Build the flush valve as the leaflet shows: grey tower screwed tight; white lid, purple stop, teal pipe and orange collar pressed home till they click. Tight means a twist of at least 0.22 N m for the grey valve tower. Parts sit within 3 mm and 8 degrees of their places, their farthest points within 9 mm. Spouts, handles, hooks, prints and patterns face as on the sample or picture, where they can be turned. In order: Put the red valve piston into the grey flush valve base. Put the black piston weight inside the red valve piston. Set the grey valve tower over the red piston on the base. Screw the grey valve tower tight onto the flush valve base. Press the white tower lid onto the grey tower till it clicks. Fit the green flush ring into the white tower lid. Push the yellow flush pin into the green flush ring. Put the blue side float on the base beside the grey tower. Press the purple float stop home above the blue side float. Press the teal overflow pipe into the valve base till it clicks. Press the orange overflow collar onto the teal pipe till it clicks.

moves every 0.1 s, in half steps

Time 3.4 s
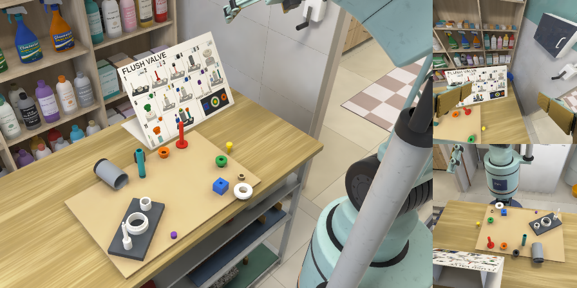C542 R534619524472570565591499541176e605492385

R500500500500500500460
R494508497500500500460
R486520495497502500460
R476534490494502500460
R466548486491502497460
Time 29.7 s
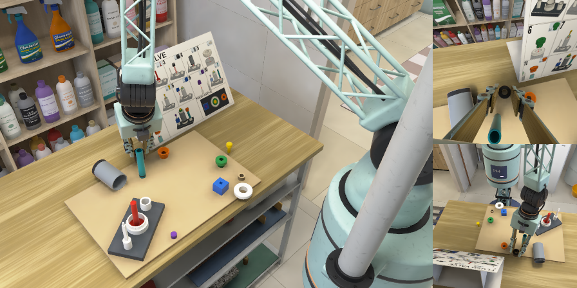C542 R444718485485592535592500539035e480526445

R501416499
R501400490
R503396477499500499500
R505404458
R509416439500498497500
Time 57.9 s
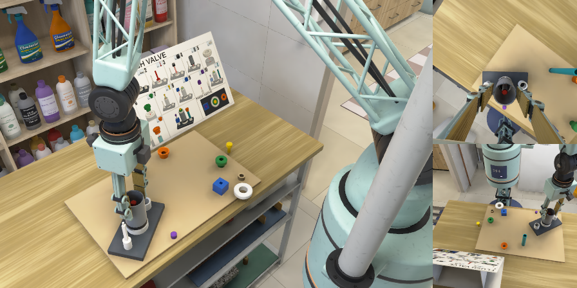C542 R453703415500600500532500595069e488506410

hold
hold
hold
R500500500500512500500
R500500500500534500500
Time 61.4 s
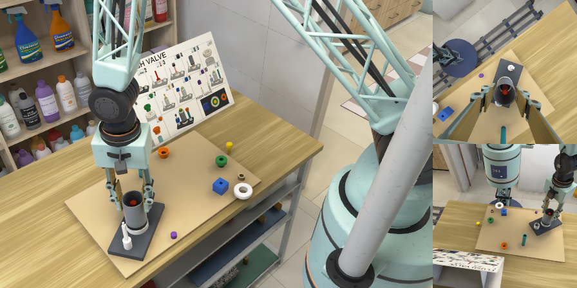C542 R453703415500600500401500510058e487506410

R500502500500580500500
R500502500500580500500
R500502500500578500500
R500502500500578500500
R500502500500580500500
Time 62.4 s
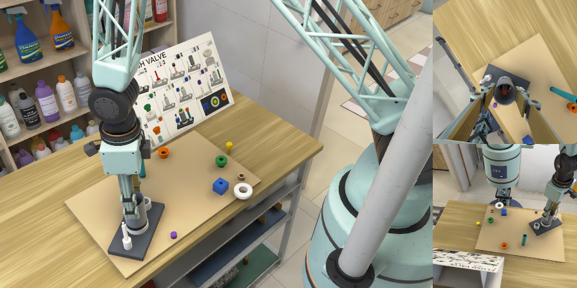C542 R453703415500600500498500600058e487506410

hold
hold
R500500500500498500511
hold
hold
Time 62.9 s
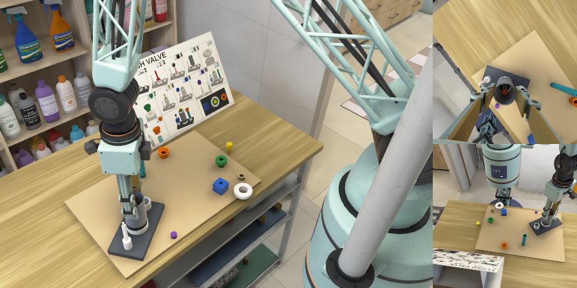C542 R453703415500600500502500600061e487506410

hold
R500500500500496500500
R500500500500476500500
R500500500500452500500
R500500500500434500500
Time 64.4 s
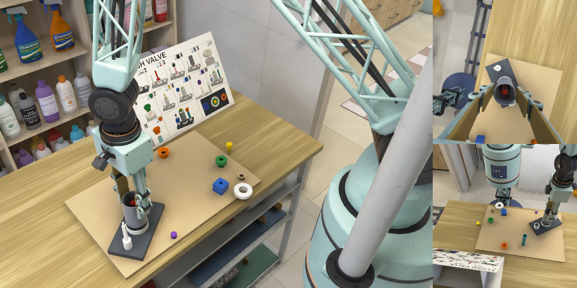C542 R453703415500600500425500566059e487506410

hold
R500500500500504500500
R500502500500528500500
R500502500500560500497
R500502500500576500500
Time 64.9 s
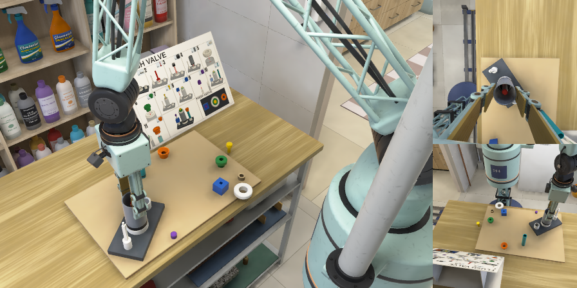C542 R453703415500600500448500586057e487506410

R500502500500580500500
R500502500500574500500
R500502500500556500500
R500502500500536500500
R500500500500518500500
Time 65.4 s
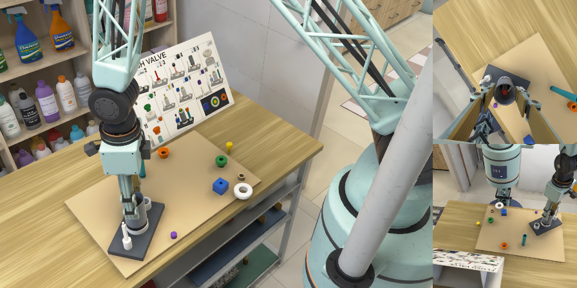C542 R453704415500600500496500600058e487506410

hold
hold
R500500500500504500490
hold
hold
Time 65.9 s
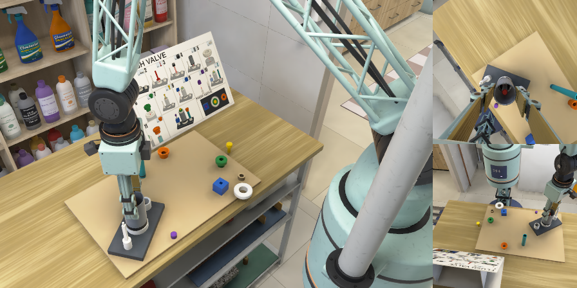C542 R453704415500600500498500600058e487506410

hold
hold
hold
hold
R500502500500502500500
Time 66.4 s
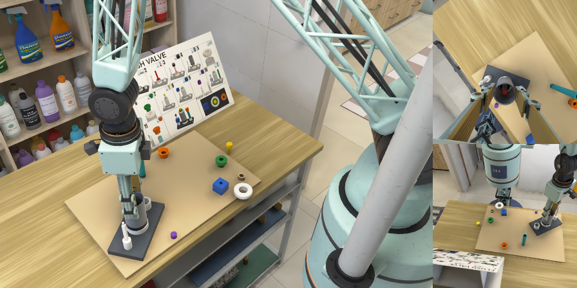C542 R453703415500600500499500600057e487506410

R500502500500506500500
hold
hold
hold
hold
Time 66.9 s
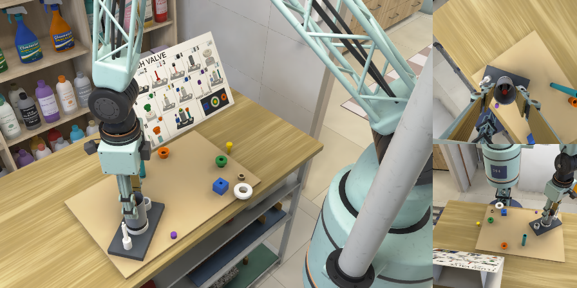C542 R453703415500600500502500600057e487506410

hold
hold
hold
hold
hold
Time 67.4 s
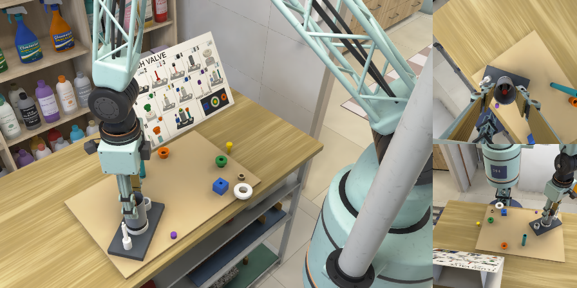C542 R453703415500600500502500600057e487506410

hold
R500504500500498500510
R500504500500500500509
R500504500500500500500
hold
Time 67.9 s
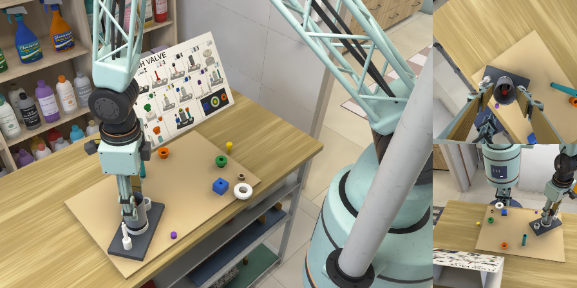C542 R453704415500600500502500600066e487506410

hold
hold
R497500500500494500500
R499500499500474500500
R500500500500456500500
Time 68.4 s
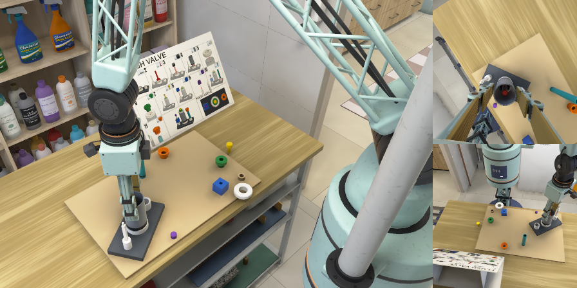C542 R453704415500600500488500599066e487506410

R501500501500450500500
R500500500500456500500
R500500500500476500500
hold
hold
hold
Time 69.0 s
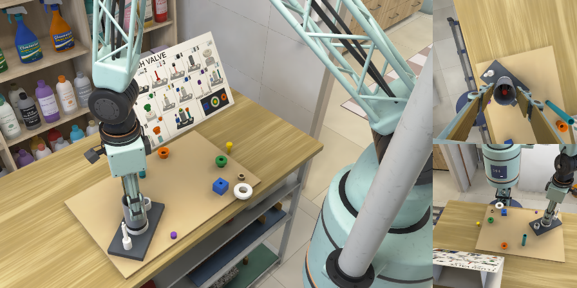C542 R453704415500600500464500593066e487506410

R500500500500500500488
hold
hold
hold
R500500500500502500500
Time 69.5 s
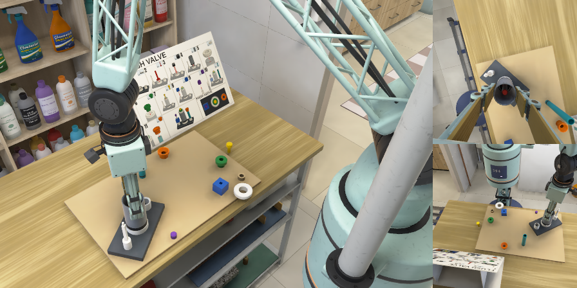C542 R453704415500600500464500593057e487506410

R500500500500510500500
R500500500500516500500
R500500500500518500500
R500500500500518500500
R500500500500516500500
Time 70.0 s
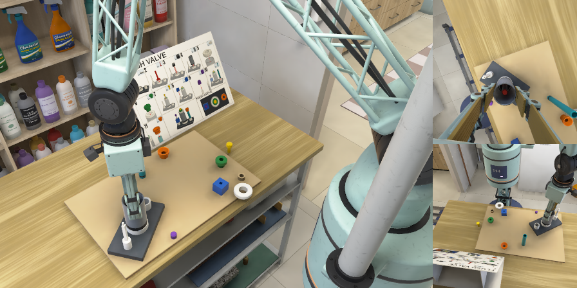C542 R453704415500600500474500596057e487506410

R500500500500514500500
R500500500500512500500
hold
R500500500500508500500
hold
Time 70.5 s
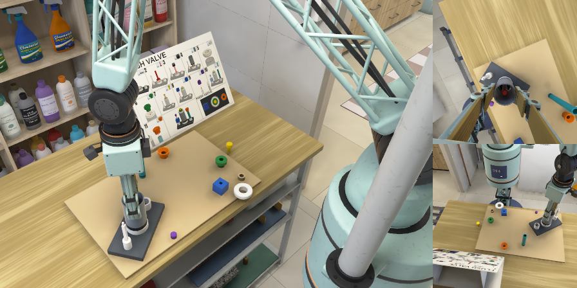C542 R453704415500600500479500598057e487506410

hold
R500500500500504500526
hold
hold
hold
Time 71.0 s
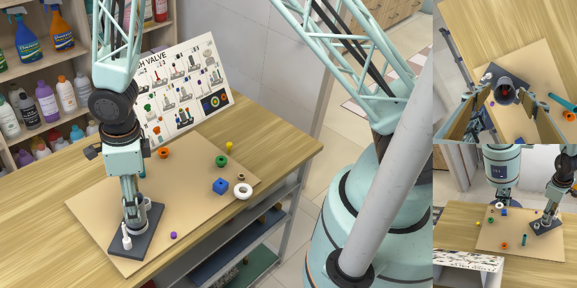C542 R453704415500600500480500598084e487506410

hold
hold
R500496500
R500482500
R507466504500496500500
R526452514497480497500
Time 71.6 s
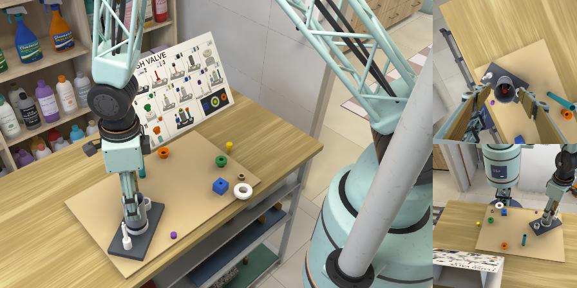C542 R453700416500600500480500598083e490503409

R544452524494464497500
R555480529493456496500
R558510532491452494500
R558524532491450494500
R561522532491450494500
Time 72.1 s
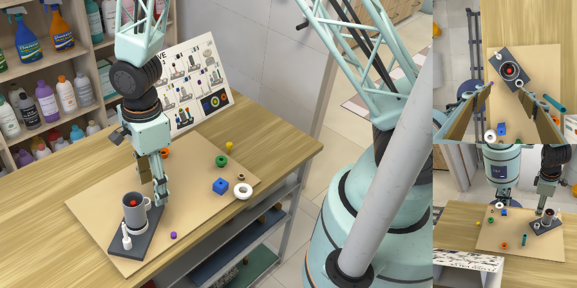C542 R467696423504600494442507581083e497499419

R563520530493452496500
R558522532493452496500
R561520532490450496500
R561520532490450496500
R561522532490450499500
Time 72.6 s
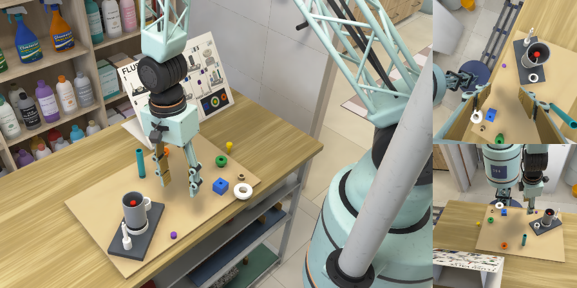C542 R484702432509599488412514545083e498502433

R564522532490448499500
R567522535489446500500
R565524536486446500500
R570524537486444500500
R573526537486442500500
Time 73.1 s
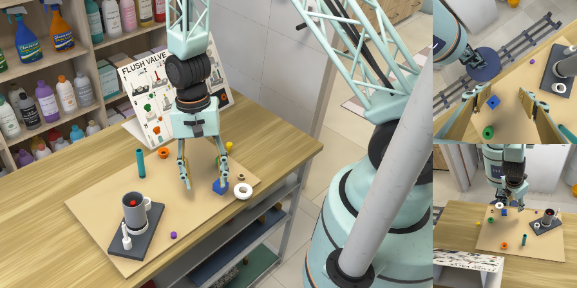C542 R502708442515597482401514494083e500508451

R577526539484440502500
R580528542483436503500
R580526542482438504500
R574526536482442504500
R554528525489458503500
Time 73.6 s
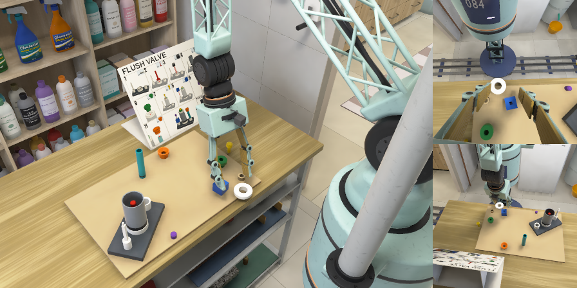C542 R521714452521595475417504445083e506517473

R533528510494476500500
R514518500
R504508499
R500502497
hold
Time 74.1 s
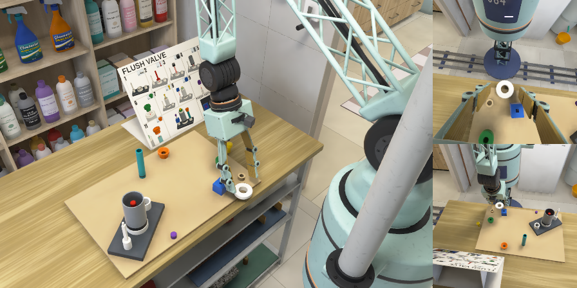C542 R527719454523594474426500432083e505522478

hold
hold
R503514497
R507528493
R508532491
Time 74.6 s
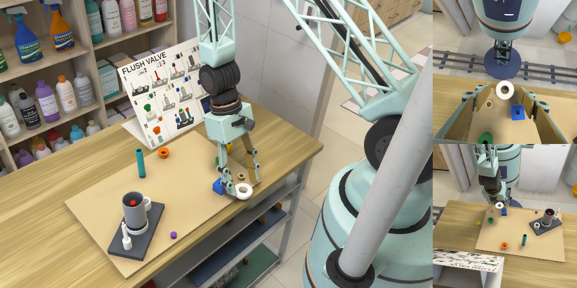C542 R528722453524594474426500432083e503525479

R507524493
R504514496
hold
hold
hold
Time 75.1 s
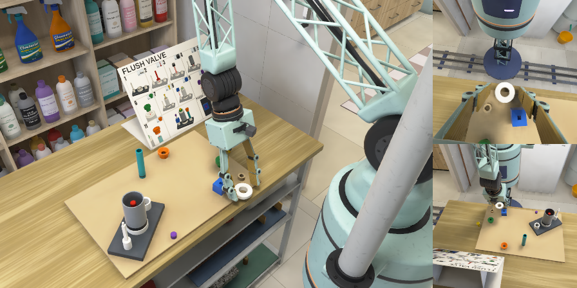C542 R529726452524594474426500432083e500529481

R499500501500498500460
R500500500500498500460
R500500500500500500460
R500500500500502500460
R500500500500500500460
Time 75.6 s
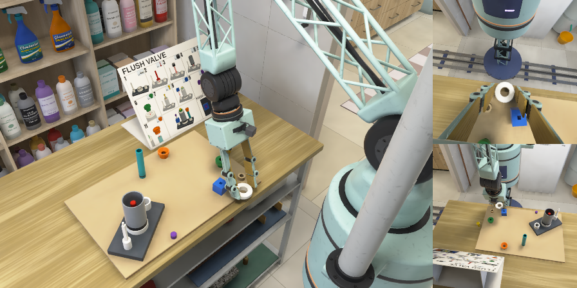C542 R529726452524594474426500432058e500529481

R500500500500500500490
R500500500500500500490
R500500500500500500490
R500498500
R500484500
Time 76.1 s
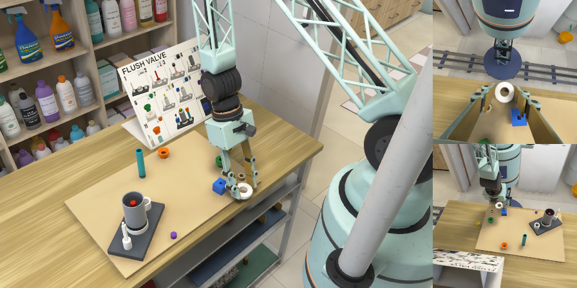C542 R529725452524594474427500432057e501529481

R496466499500502500500
R479444490504514501500
R459432479507530501500
R439432468510542501500
R425438463509552503500
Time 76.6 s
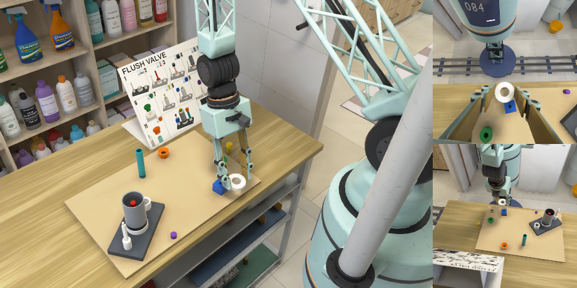C542 R521711448518596477415504448057e506512467

R418442461507556504500
R416442463504558507500
R415444461503560508500
R413448460503562508500
R409454459500564508500
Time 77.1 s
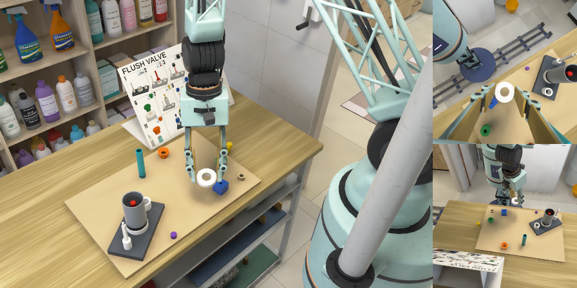C542 R498696437503598479400503501057e511496445

R408460460499564510500
R408468460496564510500
R410474460493562510500
R415480461492558511500
R418484464490556513500
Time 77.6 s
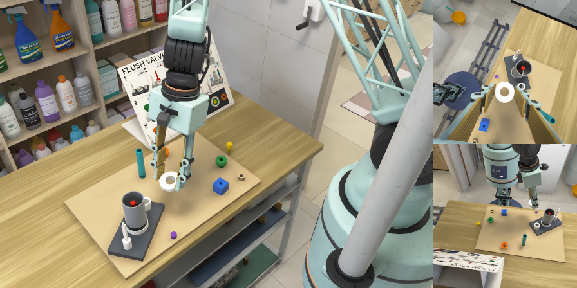C542 R475689425485597482418498557057e511491430

R418486464489556511500
R416488466487556510500
R426496470487548510500
R450510479492532509500
R476518490494516506500
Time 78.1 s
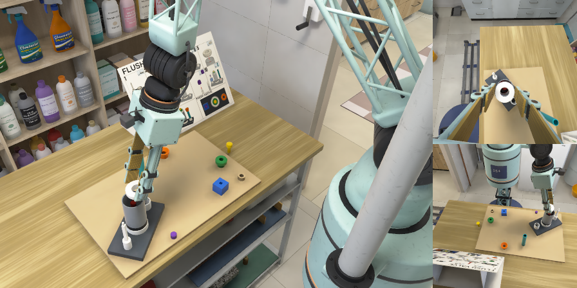C542 R456688417471594484450500587057e505493422

R491514497
hold
hold
hold
R497504500
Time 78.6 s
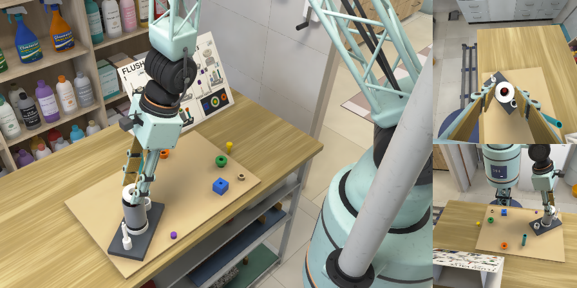C542 R455690416469594483453500588057e503495423

R494508497
R493508496
R494506497
R497506497
R499510499
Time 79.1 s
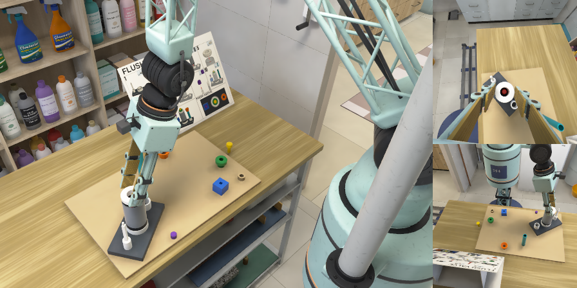C542 R453692416470594483453500588057e501496423

R500512500
R500510500
R500506500
hold
hold
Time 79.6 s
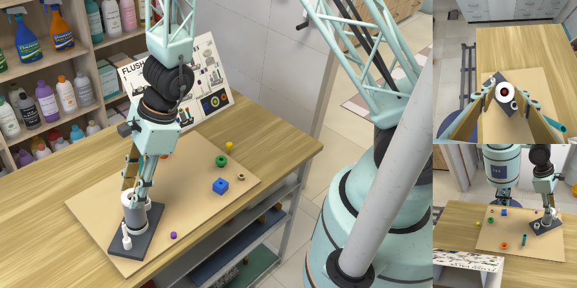C542 R453693416469594483453500588057e499498424

hold
hold
R499508499
R499514499
R499518499
R496522499
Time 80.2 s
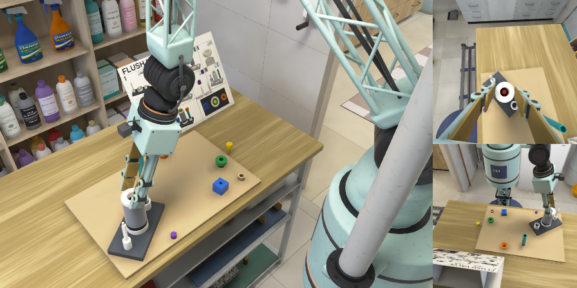C542 R453693416469594483453500588057e499498424

R496524499
hold
hold
R499516499
R500508500
R501502501
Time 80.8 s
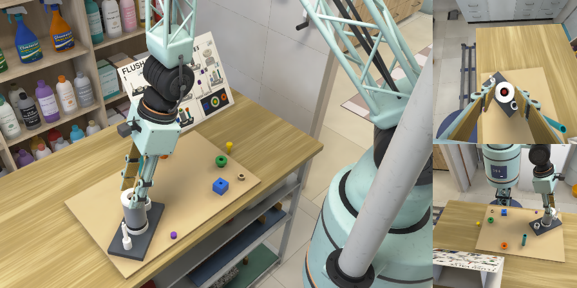C542 R453693416469594483453500588057e499498424

R501498501
hold
hold
R500498500
hold
hold
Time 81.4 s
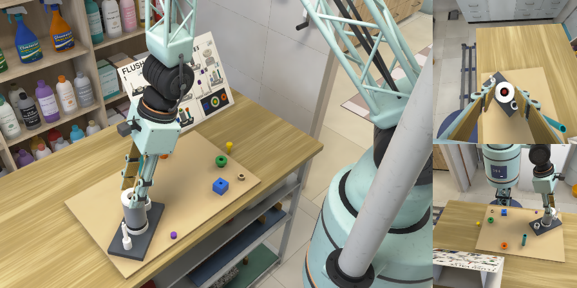C542 R453693416469594483453500588057e500498424

hold
R500506500
R500512500
R497516500
R496524499
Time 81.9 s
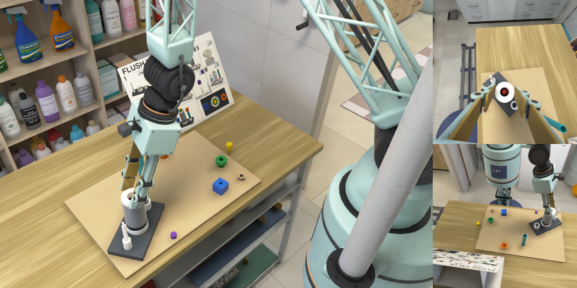C542 R453693416469594483453500588057e499498424

R496530499
R496534499
R496534499
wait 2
R497522500
R499512501
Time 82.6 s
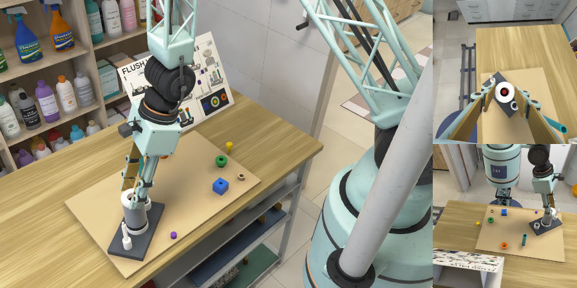C542 R453694416469593483453500588057e499498424

R500504500501502499500
R501498501
R501496501
hold
hold
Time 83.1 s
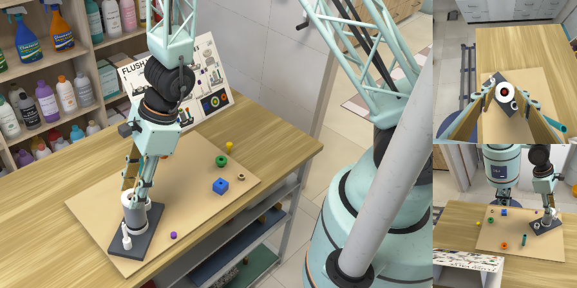C542 R453694416469594483453500588057e499498424

R501496501501500499514
hold
hold
hold
hold
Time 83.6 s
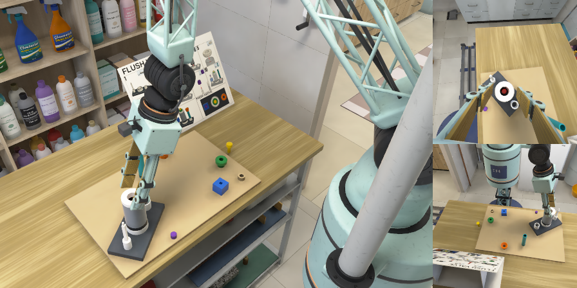C542 R454693416469594484453500588071e500498423

hold
R503494503
R510480507
R527474524
R550482552500502500500
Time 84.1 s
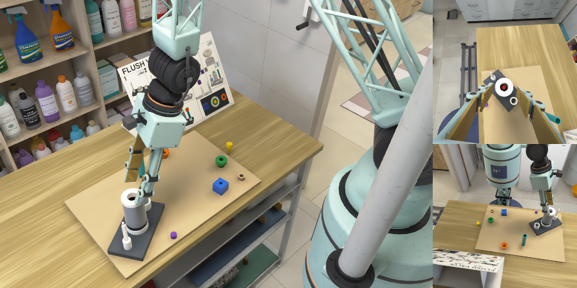C542 R456690418469594484453499588071e504494424

R565496574
R567502583499504499500
R566504584
R566508587501504499500
R565514588
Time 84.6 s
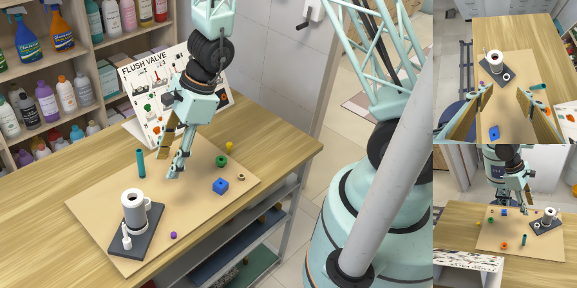C542 R476690442468593484456500590071e515494445

R565520586501504499500
R567528583
R569532578503504497500
R566538576
R567544574503504497500
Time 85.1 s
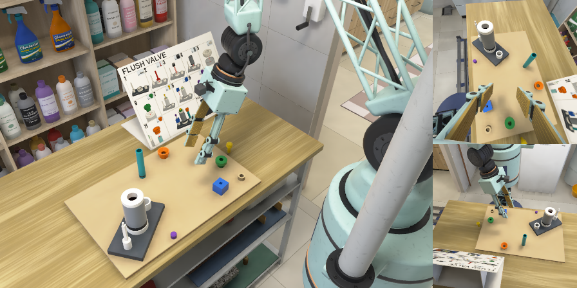C542 R494698464467593484458500591071e525500471

R569548573
R570550568503504497500
R567548563
R564546557
R553542543501502496500
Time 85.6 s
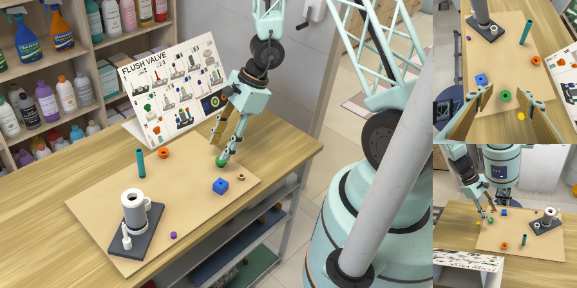C542 R513711481466593485460500592071e538513496

R529538525
R507528513504502496500
R499514504
hold
R500500500
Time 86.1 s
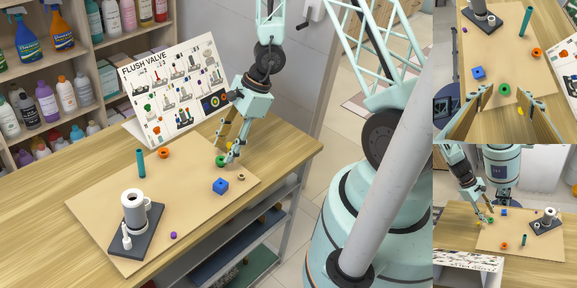C542 R515716483468594486461500592071e538519502

hold
hold
hold
R496514499500500500493
R490528496
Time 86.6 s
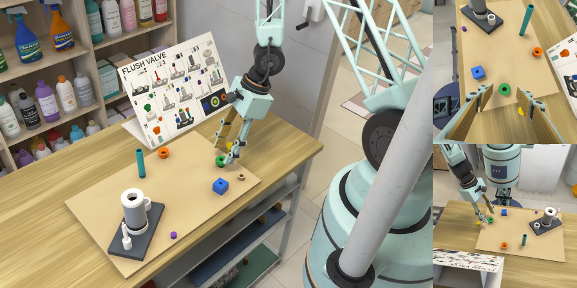C542 R515718483468594487461500592071e537520503

R490534496
R494526494
R497512497
hold
hold
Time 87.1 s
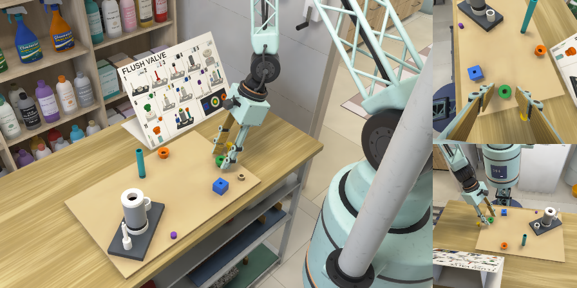C542 R513722482468594487461500592064e533526506

hold
hold
hold
R500500500500500500460
R500500500500500500460
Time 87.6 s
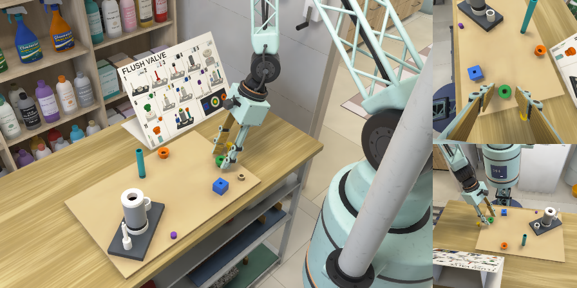C542 R513722482468594487461500592058e533526505

R500500500500500500460
R500500500500500500460
R500500500500500500460
hold
hold
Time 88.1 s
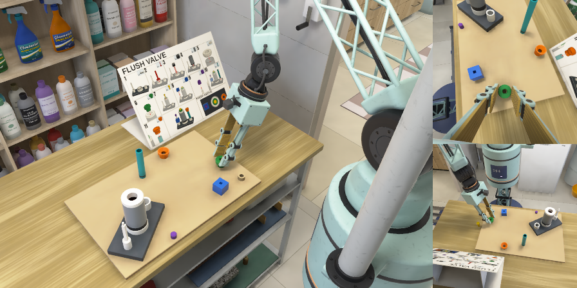C542 R513722482468594487461500592038e533526505

hold
R500498500
R499486501
R494470497
R473454482500502500500
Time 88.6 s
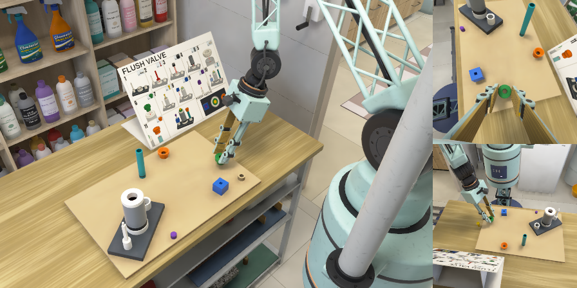C542 R512718482468594487461500592038e534522503

R450444468500506500500
R434442458500506500500
R430442454500506500500
R430444448499506501500
R436446443497506503500
